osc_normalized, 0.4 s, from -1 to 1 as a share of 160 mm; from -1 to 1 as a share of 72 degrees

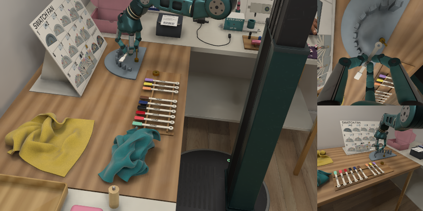R 432 -101 79, 0 0 -100, -99 16 0, 11, tips 0 -15 153, 11 6 151, -11 7 151. Base. Camera 196 1151 766, 6 -80 -60, -99 -13 7

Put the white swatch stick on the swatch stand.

[-0.048, -0.005, -0.006, 0.000, 0.000, 0.000, 1.00, 0.000, 0.000, 0.000, 0.000, 0.000, 0.000, 0.000, 0.000, 0.000, 0.000, 0.000, 0.000]
